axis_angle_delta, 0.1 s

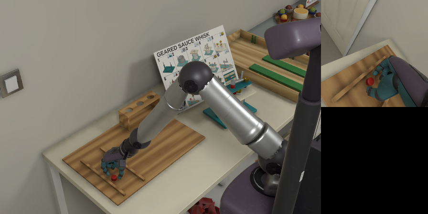R 576 247 37, 0 0 -100, 91 42 0, 20, tips 15 22 124, 15 71 126, 6 43 74, -10 41 66, -21 39 59. Base. Camera -365 906 1248, 57 -55 -62, -70 -71 -1

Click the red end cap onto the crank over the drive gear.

position: -0.1 0.1 -0.9; gripper: 2.0; thumb: 0.0 0.0 0.0; index: 0.0 0.1 0.0; middle: 0.0 0.0 0.0; ring: 0.0 0.0 0.0; little: 0.0 0.0 0.0
base: 0.0 0.0 0.0
